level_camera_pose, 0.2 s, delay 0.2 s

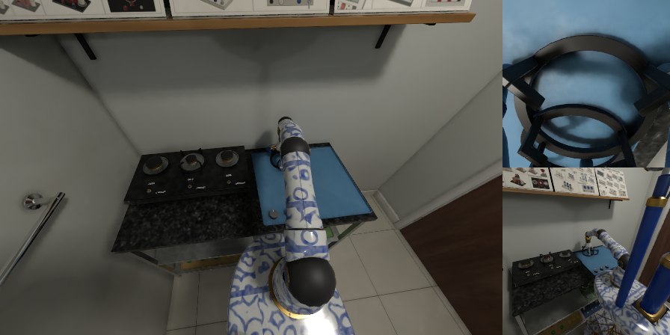R 190 738 700, 9 100 2, 21 -3 98, 142, tips 0 -83 145, 74 43 145, -74 43 145. Base. Camera 761, 0 76 65, 100 0 0
R547685425509600502521497598142t500500500i500500500m500500500 B500500500

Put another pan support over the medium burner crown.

R547685425509600502521497598133t500510503i484491506m517490506
